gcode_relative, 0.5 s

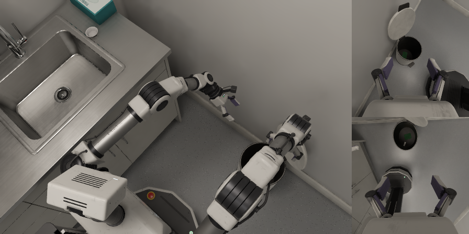R 614 -265 928, 0 0 -100, 0 -100 0, 96. L 711 7 711, 11 -73 -67, -91 -34 22, 82. Camera 177 -295 2064, 23 34 -91, 66 -74 -11

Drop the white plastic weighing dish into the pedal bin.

T1 G91 G1 X0.0 Y0.3 Z0.1
T2 G91 G1 X-1.9 Y87.8 Z84.1 A5.2 B4.9 C2.9 S82.1
